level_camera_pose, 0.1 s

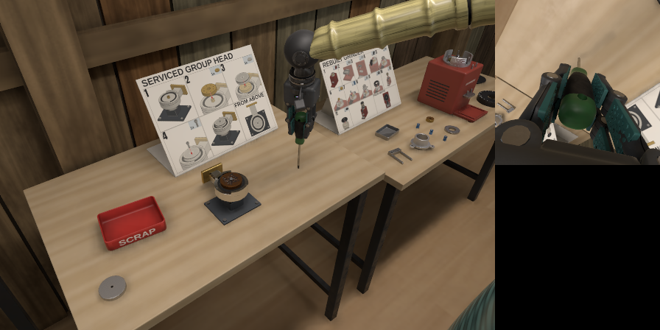R 138 538 856, 7 99 14, -89 0 46, 30. Camera 704, -1 62 79, 100 2 0
R534634464507599514411500546030

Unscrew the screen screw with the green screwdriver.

R534633464507599514411500546021
